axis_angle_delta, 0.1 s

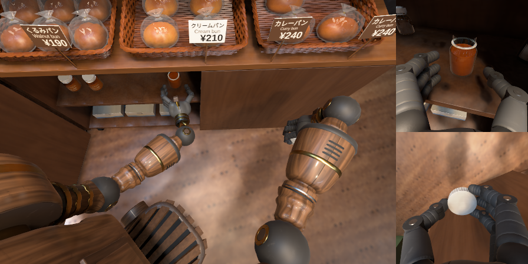R 693 -38 552, 0 0 -100, -49 87 0, 42, tips 0 -30 144, 23 19 146, 0 30 146, -23 19 146. L 537 442 433, 50 84 -20, 86 -51 0, 74, tips 0 46 144, 23 -45 147, 0 -45 147, -23 -45 146. Camera 311 55 1254, 19 21 -96, 74 -68 0

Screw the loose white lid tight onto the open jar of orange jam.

right position: 0.0 0.0 0.0; rotation: 0.77 0.03 -0.63 0.1; gripper: 2.7; thumb: 0.0 3.1 -1.3; index: 0.0 -1.9 -0.7; middle: 0.0 -2.0 -0.5; ring: 0.0 -1.7 -0.7
left position: 0.4 0.7 -0.2; gripper: 7.5; thumb: 0.0 0.0 0.0; index: 0.0 0.0 0.0; middle: 0.0 0.0 0.0; ring: 0.0 0.0 0.0
